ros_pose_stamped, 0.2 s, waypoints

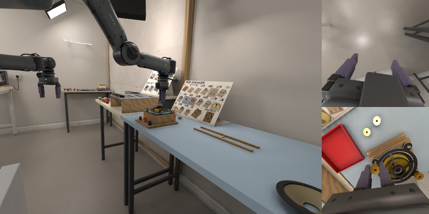R 442 -547 927, 0 0 -100, -95 -31 0, 24. L 428 180 926, 0 0 -100, 0 -100 0, 94. Camera -510 -545 1055, 98 0 -18, 1 -100 4
right_pose: {position: {x: 0.4416, y: -0.5469, z: 0.9267}, orientation: {x: -0.808, y: 0.589, z: 0.000, w: 0.002}}
right_gripper: {position: 0.0244}
left_pose: {position: {x: 0.4279, y: 0.1798, z: 0.9257}, orientation: {x: 1.000, y: 0.000, z: 0.000, w: 0.000}}
left_gripper: {position: 0.0940}

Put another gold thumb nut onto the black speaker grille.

right_pose: {position: {x: 0.4416, y: -0.5470, z: 0.9217}, orientation: {x: -0.809, y: 0.588, z: 0.000, w: 0.002}}
right_gripper: {position: 0.0001}
left_pose: {position: {x: 0.4280, y: 0.1795, z: 0.9256}, orientation: {x: 1.000, y: 0.000, z: 0.000, w: 0.000}}
